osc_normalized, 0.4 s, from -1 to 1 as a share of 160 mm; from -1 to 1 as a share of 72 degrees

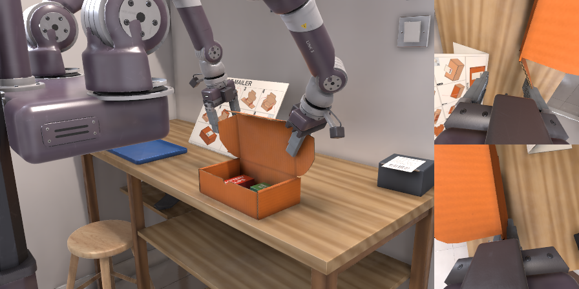R 534 -108 147, 8 49 -87, 100 1 9, 7. L 542 167 172, 27 1 -96, -96 -3 -27, 76. Base. Camera -207 -747 428, 59 76 -26, 78 -62 -3

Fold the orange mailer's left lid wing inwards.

[-0.001, -0.002, 0.001, 0.000, 0.000, 0.000, 1.00, -0.154, -0.112, -0.015, -0.122, 0.058, -0.022, -0.62, 0.000, 0.000, 0.000]
